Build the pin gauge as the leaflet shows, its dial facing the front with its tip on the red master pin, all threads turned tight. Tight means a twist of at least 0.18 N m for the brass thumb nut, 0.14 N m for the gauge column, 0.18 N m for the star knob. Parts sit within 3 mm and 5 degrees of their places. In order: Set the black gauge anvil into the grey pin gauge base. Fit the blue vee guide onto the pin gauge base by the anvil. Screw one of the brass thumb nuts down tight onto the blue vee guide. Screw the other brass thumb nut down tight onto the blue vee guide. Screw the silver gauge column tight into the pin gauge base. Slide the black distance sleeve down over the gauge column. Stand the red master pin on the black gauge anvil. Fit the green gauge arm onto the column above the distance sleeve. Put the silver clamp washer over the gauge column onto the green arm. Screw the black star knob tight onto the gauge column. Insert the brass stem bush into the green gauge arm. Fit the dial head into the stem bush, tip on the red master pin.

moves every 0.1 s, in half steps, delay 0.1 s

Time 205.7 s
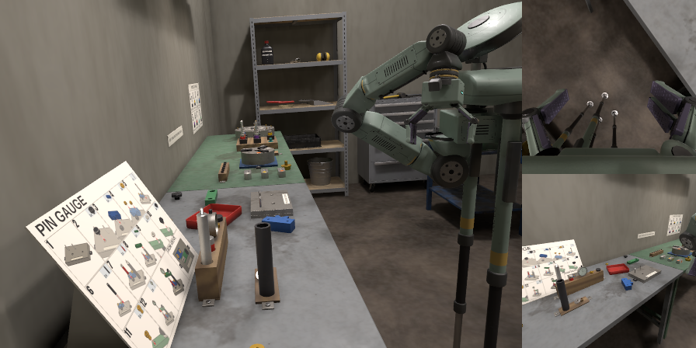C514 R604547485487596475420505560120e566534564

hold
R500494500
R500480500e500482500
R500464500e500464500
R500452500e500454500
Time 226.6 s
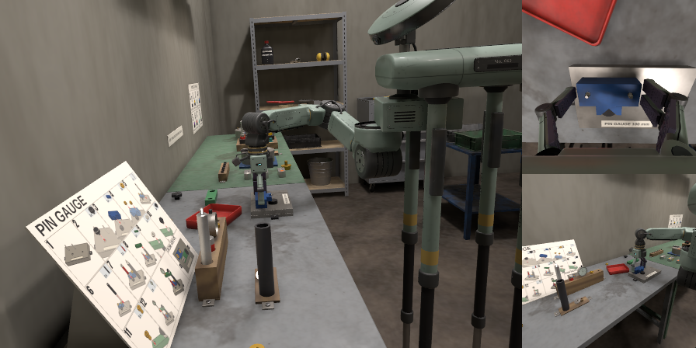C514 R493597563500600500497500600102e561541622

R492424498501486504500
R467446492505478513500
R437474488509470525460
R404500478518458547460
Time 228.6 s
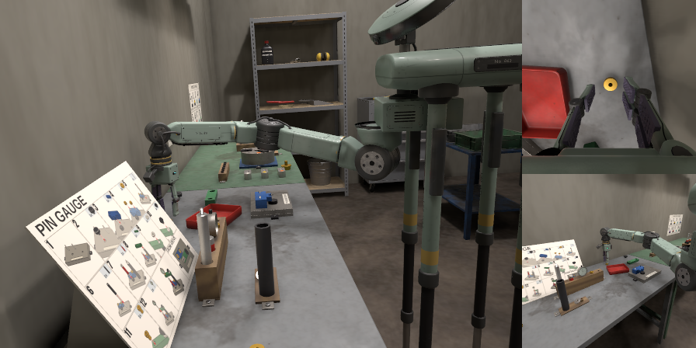C514 R418599546500600500405500533046e503549578

hold
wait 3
R500514502
R497528503498500500500
R497534503
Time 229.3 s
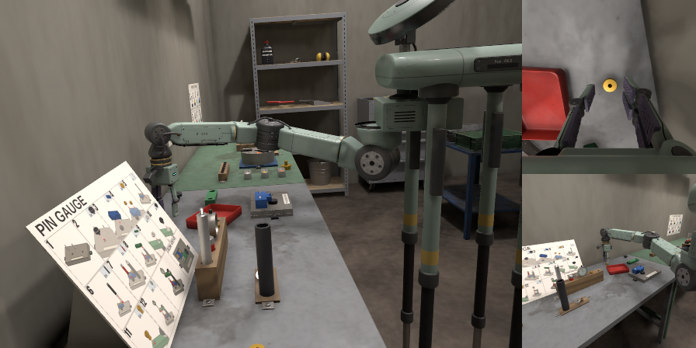C514 R418600546499600500405499533046e503549578

R498526502
R500514500
hold
R500500500
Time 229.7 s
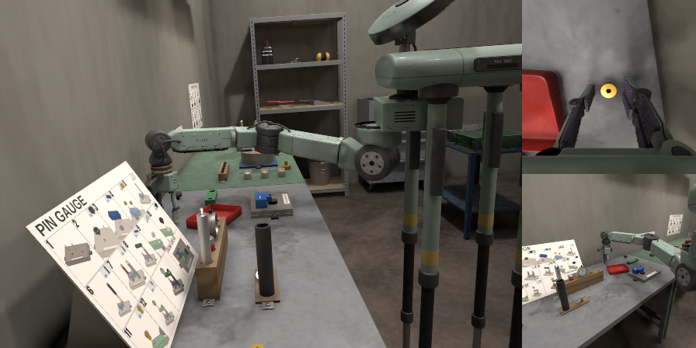C514 R418606547500600499405500533046e502552579

R500500500500500500468
hold
hold
hold
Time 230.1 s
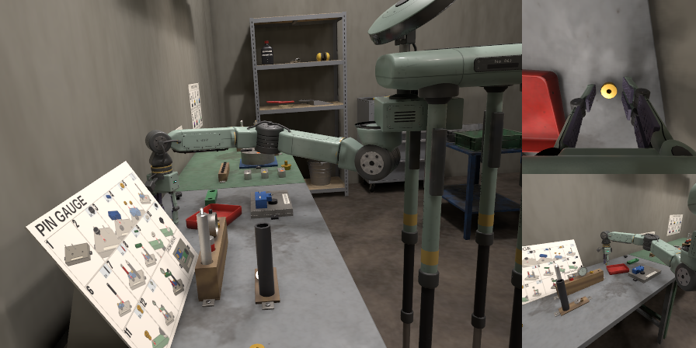C514 R418606547500600499405500533040e502552579

hold
hold
hold
hold
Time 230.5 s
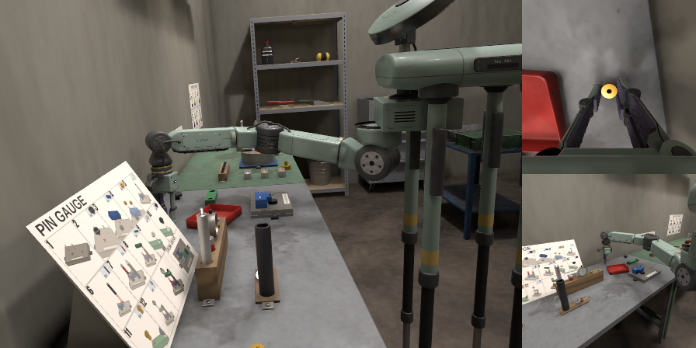C514 R418606547500600499405500533024e502552579

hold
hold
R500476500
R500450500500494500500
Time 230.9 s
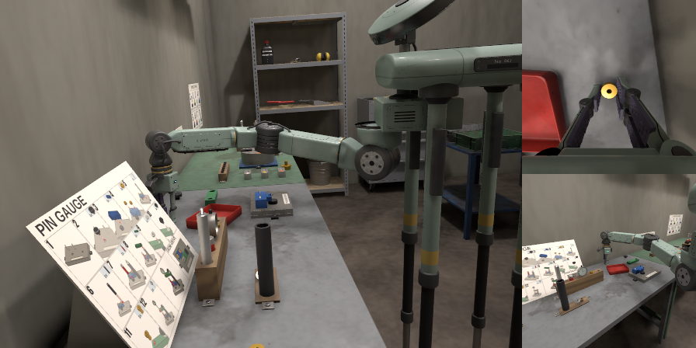C514 R418606547500600499405500533024e502552579

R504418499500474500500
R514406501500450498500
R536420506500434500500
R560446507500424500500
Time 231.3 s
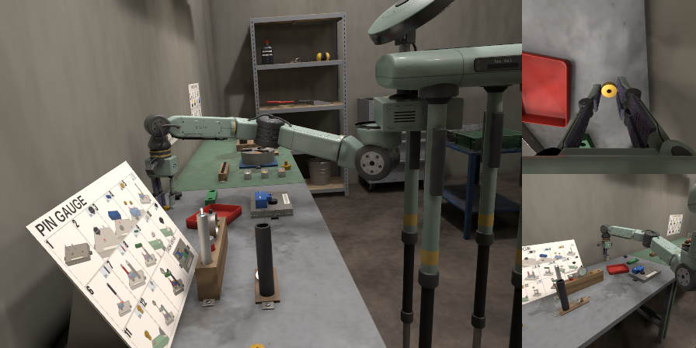C514 R419591547500600499401500514025e503545577

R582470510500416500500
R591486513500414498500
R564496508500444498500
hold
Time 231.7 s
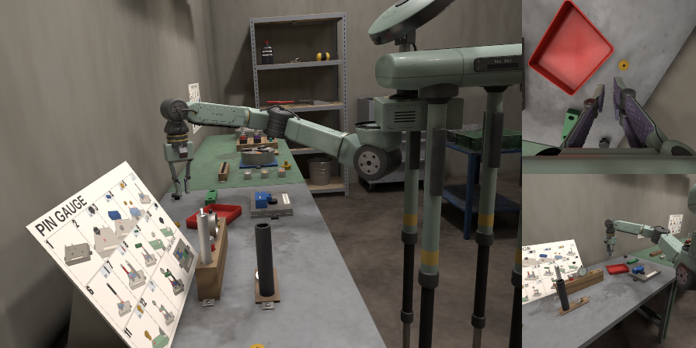C514 R435582549499600500410499456014e513541591

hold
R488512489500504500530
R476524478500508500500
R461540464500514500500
